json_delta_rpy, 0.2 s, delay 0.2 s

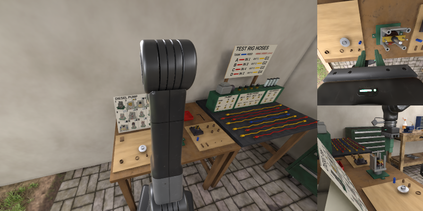R 438 48 187, 0 1 -100, 37 -93 -1, 27. Base. Camera -82 12 700, 83 11 -55, 13 -99 0

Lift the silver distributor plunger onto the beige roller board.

{"arm": {"position": {"x": 16.4, "y": -27.8, "z": 0.6}, "grip": 0.21}}
